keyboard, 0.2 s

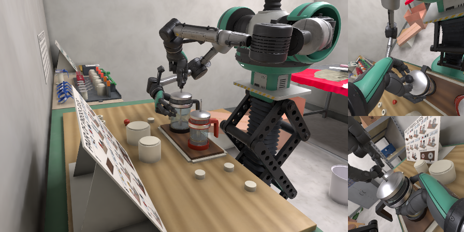R 23 346 974, 84 34 -43, -46 1 -89, 78, tips 14 0 125, 23 96 127, 6 91 126, -10 43 56, -22 41 51. L 30 230 973, 0 100 -1, -25 -1 -97, 31, tips 15 -24 124, 24 -71 126, 6 -69 125, -9 -40 59, -21 -40 53. Base. Camera 466, 0 36 93, 100 -1 0

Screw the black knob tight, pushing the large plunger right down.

R> x15 L> f1 s1 q22 index -1 1 -1 ring 0 0 1 little -1 0 1
